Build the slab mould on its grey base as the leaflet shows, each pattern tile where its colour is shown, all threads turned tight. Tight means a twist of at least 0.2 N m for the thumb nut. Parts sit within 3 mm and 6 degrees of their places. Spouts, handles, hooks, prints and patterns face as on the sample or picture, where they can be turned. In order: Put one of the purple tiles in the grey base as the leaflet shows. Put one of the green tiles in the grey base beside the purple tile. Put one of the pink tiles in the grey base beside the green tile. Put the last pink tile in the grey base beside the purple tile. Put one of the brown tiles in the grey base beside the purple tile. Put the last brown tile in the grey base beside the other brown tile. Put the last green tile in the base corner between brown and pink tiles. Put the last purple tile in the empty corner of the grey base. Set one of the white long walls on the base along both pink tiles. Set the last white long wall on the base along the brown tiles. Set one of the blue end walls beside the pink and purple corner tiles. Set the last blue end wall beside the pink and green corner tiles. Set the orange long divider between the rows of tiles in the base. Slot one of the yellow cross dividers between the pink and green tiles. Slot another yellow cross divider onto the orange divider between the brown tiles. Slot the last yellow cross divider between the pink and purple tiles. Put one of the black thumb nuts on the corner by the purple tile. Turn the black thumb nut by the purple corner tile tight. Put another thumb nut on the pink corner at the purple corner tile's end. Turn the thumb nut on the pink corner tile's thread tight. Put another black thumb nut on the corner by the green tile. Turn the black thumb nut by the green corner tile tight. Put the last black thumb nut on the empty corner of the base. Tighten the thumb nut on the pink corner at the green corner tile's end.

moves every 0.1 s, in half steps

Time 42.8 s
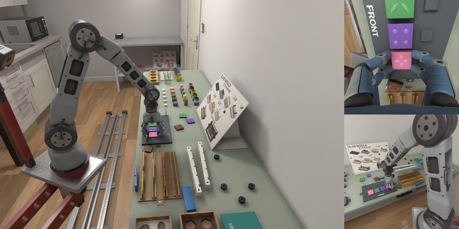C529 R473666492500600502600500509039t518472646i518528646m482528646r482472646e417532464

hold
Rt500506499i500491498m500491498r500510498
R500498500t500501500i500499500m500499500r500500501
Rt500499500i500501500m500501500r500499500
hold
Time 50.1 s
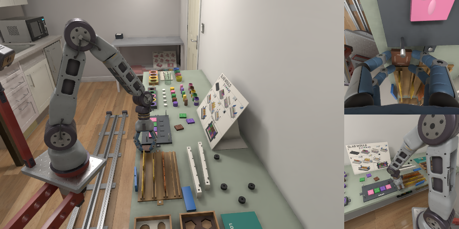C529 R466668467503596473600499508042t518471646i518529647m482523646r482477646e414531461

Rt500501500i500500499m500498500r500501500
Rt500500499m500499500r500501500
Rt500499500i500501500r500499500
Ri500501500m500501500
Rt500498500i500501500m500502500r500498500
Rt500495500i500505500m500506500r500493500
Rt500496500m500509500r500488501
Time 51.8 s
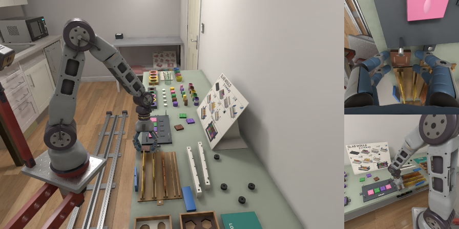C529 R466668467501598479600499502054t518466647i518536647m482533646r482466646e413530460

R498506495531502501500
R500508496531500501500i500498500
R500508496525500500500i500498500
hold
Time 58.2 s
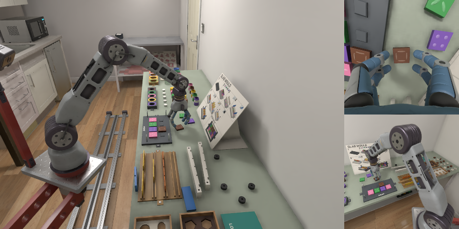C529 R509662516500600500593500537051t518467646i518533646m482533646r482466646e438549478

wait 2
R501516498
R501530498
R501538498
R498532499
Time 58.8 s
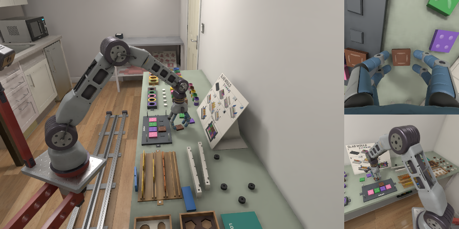C529 R509667515500600500593500537051t518467646i518533646m482533646r482466646e440551479

R498524499
hold
hold
R500502500t500502500i500499500m500499500r500501500
R500500500t500505500i500496500m500496500r500504500
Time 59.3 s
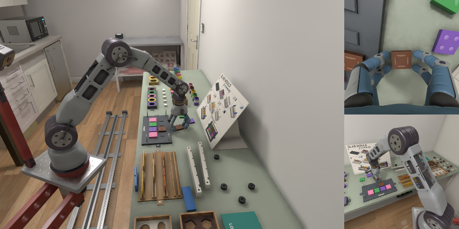C529 R509669515501600500593499537050t518467646i518533646m482533646r482466646e441552479

hold
Rt500504500i500496500m500496500r500504500
Rt500501500i500498500m500499500r500501500
R499498502t500506499i500491499m500492499r500508499
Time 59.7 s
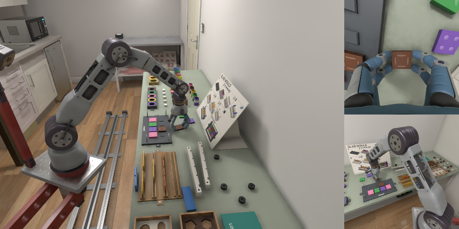C529 R509669515500600500593499537043t518471647i518530646m482530646r482470646e441552479

R495480502t500512497i500483496m500484496r500516496
R485462503499504502500t500514496i500480495m500480495r500519495
R458452506498516508500m500482495
R429462513499526515500i500483495m500483495r500517495
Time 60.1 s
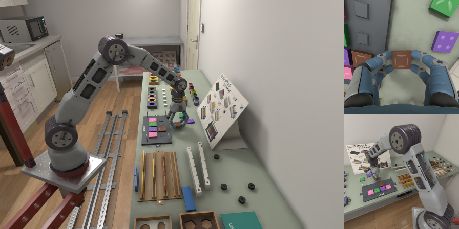C529 R505663516498600500594502533039t518472646i518528646m482528646r482472646e437548478

R411476517497532519500t500512497i500484496m500484496r500516496
R409492516497532519500t500511497i500485496m500485496r500515496
R425502512496526516500m500486496r500514496
R445504509496518511500t500510497i500486496
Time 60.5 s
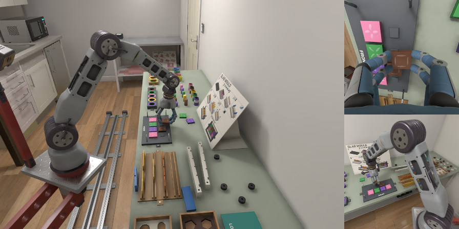C529 R488660519487599499598513513040t518472646i518528646m482528646r482472646e431544479

R472506505498510508500
hold
Rt500511497i500485496
hold
Ri500484496m500484496r500516496
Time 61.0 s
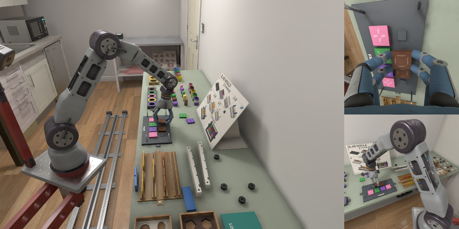C529 R484661520483599499598517508040t518472646i518528646m482528646r482472646e430544479

hold
Rm500485496r500515496
Ri500485496
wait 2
R498508499500498500500
R498516499500496500500
R498522499
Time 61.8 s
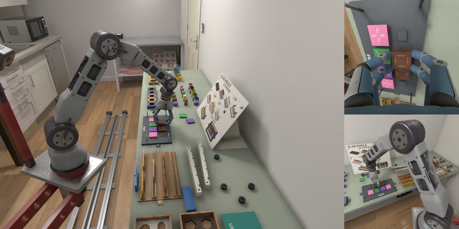C529 R484663520483599499598517509040t518472646i518528646m482528646r482472646e431544480

R500520500
R500514500
hold
R500502500
Rt500512497i500483496m500484496r500516496
hold
Rt500506498i500491498m500492498r500508498
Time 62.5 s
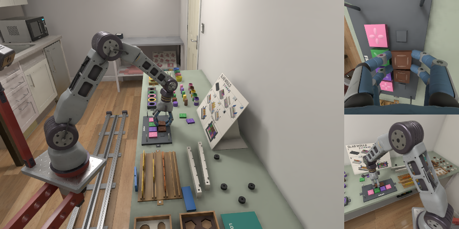C529 R484665520483598499598517510040t518472646i518528646m482528646r482472646e432545480

R500500500t500499500i500499500m500499500r500500501
Ri500501500m500501500r500499500
hold
Rt500500499i500501500m500501500r500500499
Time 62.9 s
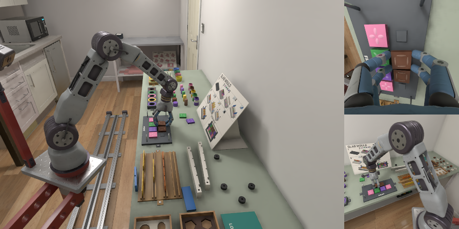C529 R484665520483599499598517510043t518470646i518529646m482529646r482470646e432545480

Rt500499500i500502500m500501500r500499500
Rt500496500i500505500m500504500r500497500
R500498500m500505500r500496500
R500492500t500498500i500505500m500505500
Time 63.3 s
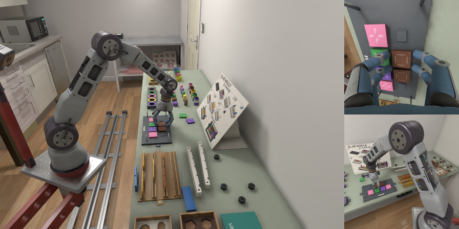C529 R484665520483599499598517510050t518467646i518533646m482533646r482467646e432545480

R500484500i500502500m500503500
R509466509499502497500m500501500r500500501
R526448523500502496500i500499500
R547446544499504493500t500499500
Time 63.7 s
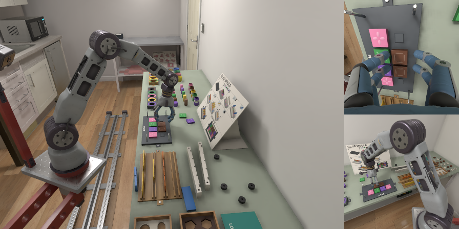C529 R487657523485599499599515509051t518467646i518534646m482534646r482466647e430544480

R568460563499508490500
R581482576500508488500
R586494581501508487500
R586508581501508485500
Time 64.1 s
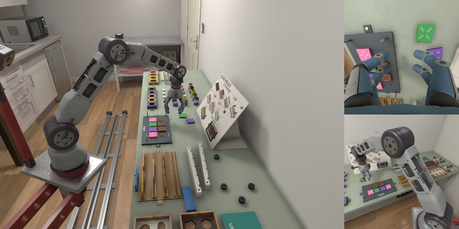C529 R503653538493600499600507503052t518466646i518534646m482534646r482466647e436551487

R582522579501510485500
R567536564502508488500
R543546542
R522538519500502496500
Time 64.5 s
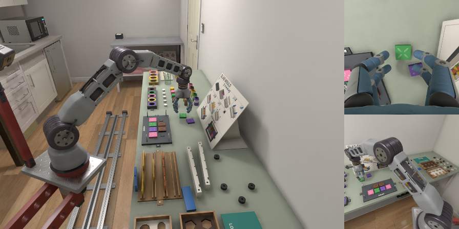C529 R516660549500600500600500499052t518466646i518534646m482534646r482466647e444564496

R508522507
hold
hold
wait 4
R500516500
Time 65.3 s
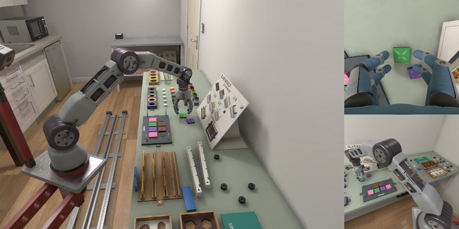C529 R516662549501600500600499498052t518466646i518534646m482534646r482466647e445566496

R500530500
R500540500
R500534500
R500524500
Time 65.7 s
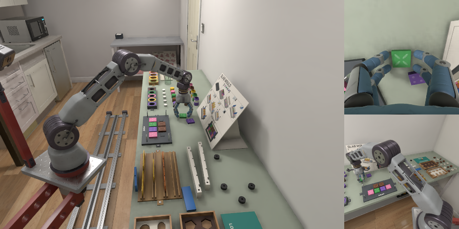C529 R516668549501600500600499498052t518466646i518534646m482534646r482466647e446568498

hold
hold
Rt500501501i500499501m500499501r500502500
R500502500t500504501i500495501m500496501r500505500
Rt500505500i500495500m500495500
